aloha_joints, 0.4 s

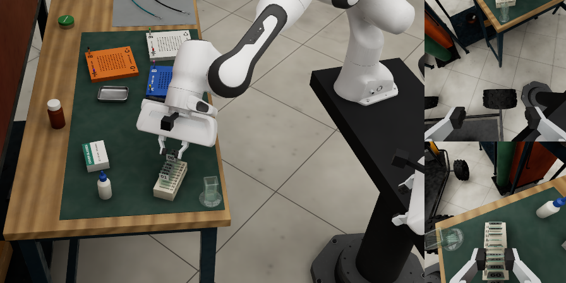R joints 22 44 6 80 49 24 107, 800 11 107, 39 59 -71, 84 -55 0, 24. L joints -79 -84 45 164 82 100 78, 403 385 227, 51 -33 -79, -61 -79 -7, 80. Camera 996 963 1080, -22 -69 -69, -96 27 3
[-1.384, -1.461, 0.785, 2.863, 1.438, 1.751, 1.359, 1.00, 0.375, 0.769, 0.105, 1.398, 0.863, 0.424, 1.874, 0.30]

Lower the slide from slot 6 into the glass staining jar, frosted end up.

[-1.384, -1.462, 0.784, 2.864, 1.437, 1.751, 1.359, 1.00, 0.398, 0.694, 0.063, 1.399, 0.811, 0.492, 1.956, 0.20]
